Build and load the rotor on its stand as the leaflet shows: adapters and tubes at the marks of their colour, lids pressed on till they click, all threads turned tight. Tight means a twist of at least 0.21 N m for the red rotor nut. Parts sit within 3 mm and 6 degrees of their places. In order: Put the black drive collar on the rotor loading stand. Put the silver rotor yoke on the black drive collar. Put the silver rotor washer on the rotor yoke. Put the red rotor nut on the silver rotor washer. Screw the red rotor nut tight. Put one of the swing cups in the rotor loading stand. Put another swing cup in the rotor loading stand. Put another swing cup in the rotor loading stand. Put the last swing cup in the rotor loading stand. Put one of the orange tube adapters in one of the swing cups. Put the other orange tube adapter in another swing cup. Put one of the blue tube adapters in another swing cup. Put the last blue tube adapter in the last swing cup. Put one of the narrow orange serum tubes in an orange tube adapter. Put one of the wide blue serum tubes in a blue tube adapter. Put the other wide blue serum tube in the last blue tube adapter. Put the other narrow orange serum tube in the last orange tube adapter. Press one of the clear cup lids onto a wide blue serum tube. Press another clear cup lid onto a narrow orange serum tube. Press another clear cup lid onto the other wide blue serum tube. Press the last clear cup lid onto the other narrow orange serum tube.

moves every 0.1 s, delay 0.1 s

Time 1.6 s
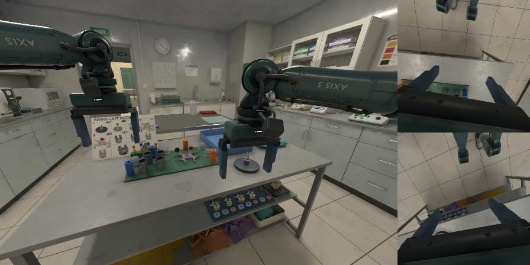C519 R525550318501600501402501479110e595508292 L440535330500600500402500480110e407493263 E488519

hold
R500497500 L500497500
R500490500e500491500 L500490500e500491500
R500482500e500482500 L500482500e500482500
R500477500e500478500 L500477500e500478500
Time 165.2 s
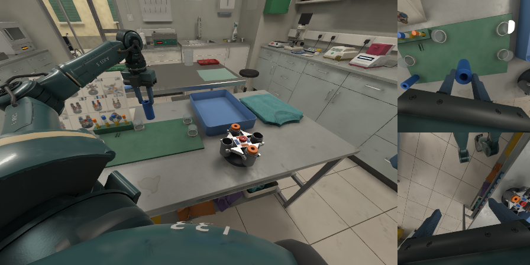C541 R584541271501600500418501557110e613498203 L443567376500600501599500488037e397537319 E535541

L554491491e526494521
L554493491e529495521
L554494491e531494520
L554494491
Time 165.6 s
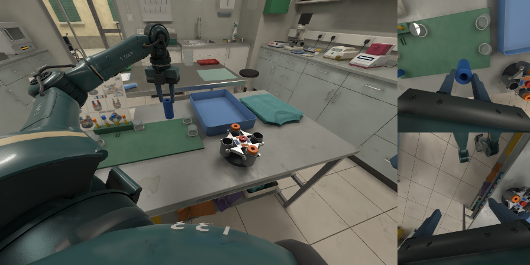C541 R584541271501600500418501557110e613498203 L467564372500600500599500487037e408534328 E535541

L555494491
L554496491e538490516
L554497491e538487513
L555497491e540489511
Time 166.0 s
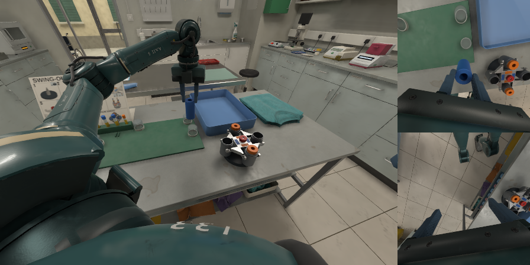C541 R584541271501600500418501557110e613498203 L490562368499600500599501487037e424531336 E535541

L554499490e541486508
L555499490e545486506
L554499491e547491504
L555500491e549495501
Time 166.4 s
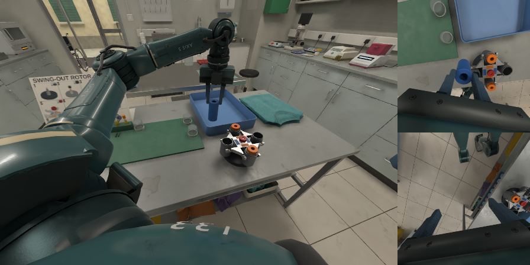C541 R584541271501600500418501557110e613498203 L514561364499600500599501488037e442525340 E535541

L554502491e550496498
L554503491
L554505491
L553506491500500500500
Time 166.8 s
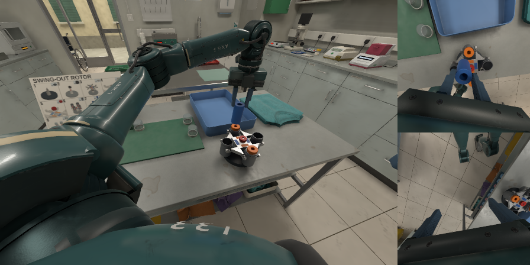C541 R584541271501600500418501557110e613498203 L538562360499600500599500488037e465524340 E535541

L552509491
L547513491
L531518495
L515520498
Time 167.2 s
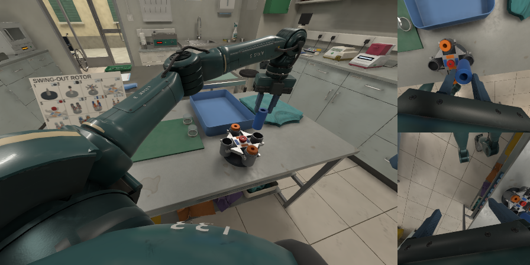C541 R584542271501600500418501557110e613498203 L558567356499600499599501488037e487525332 E535541

L504513500
hold
L500500501
hold
